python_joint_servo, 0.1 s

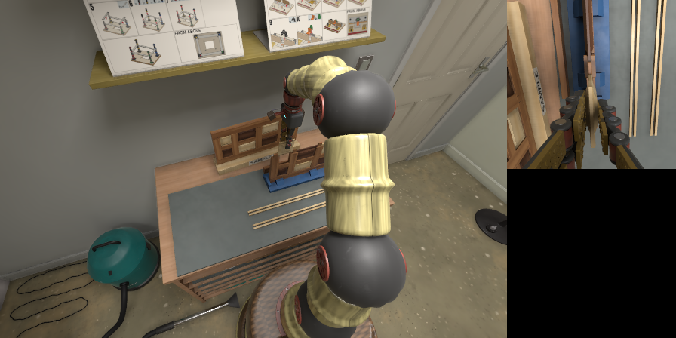R joints 20 10 34 77 -1 59 73, 600 -205 291, 0 -1 -100, -100 5 0, 13. Torso joints 263. Camera 48 162 947, 57 -22 -79, -36 -93 0
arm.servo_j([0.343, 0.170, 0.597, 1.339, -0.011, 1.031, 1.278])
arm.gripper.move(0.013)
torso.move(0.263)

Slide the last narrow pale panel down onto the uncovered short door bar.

arm.servo_j([0.344, 0.181, 0.606, 1.341, -0.011, 1.011, 1.278])
arm.gripper.move(0.007)
